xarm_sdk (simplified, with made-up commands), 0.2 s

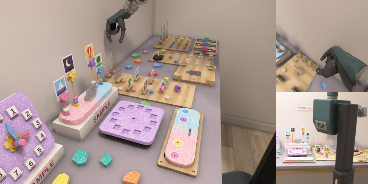R 568 -491 1013, 8 18 -98, 92 -39 0, 19, tips 15 22 125, 16 68 126, 6 43 74, -10 40 66, -21 39 60. Base. Camera 669 381 1255, -20 -83 -52, -97 23 1
arm.set_servo_cartesian([568.2, -490.8, 1012.7, 180.0, -11.4, 67.1])
arm.set_gripper_position(165)
arm.move_thumb(15.2, 22.0, 124.7)
arm.move_index(15.6, 67.7, 125.6)
arm.move_middle(6.0, 43.5, 74.2)
arm.move_ring(-9.8, 40.2, 66.4)
arm.move_little(-21.5, 38.6, 59.9)
base.move(0.0, 0.0, 0.0)

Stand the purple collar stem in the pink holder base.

arm.set_servo_cartesian([585.8, -511.0, 979.5, 179.5, -13.5, 66.2])
arm.set_gripper_position(46)
arm.move_thumb(16.2, 32.0, 122.7)
arm.move_index(16.6, 55.7, 122.6)
arm.move_middle(6.0, 43.5, 73.3)
arm.move_ring(-9.8, 40.3, 66.2)
arm.move_little(-21.5, 39.6, 58.9)
